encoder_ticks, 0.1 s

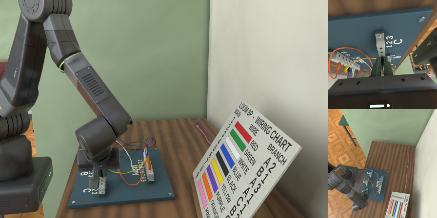R joints 37 42 96 34 74 -146, 371 -155 64, 1 67 -74, -100 1 0, 7. Torso joints 398. Base. Camera 428 -1018 479, 15 96 -25, 99 -16 -1
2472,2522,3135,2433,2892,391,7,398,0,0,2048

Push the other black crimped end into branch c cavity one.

2471,2533,3138,2434,2876,384,0,398,0,0,2048
